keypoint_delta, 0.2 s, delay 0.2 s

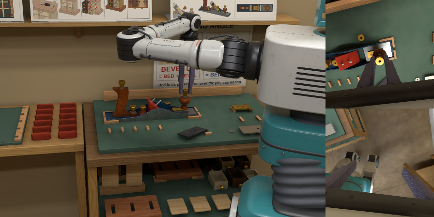R 682 380 1104, 0 100 0, 96 0 -27, 128. L 108 563 1378, 0 100 0, 99 0 14, 23. Base. Camera 682, 2 42 91, 100 -4 0

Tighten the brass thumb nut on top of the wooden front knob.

R500500500 L500501501484500466518500533 B500500500
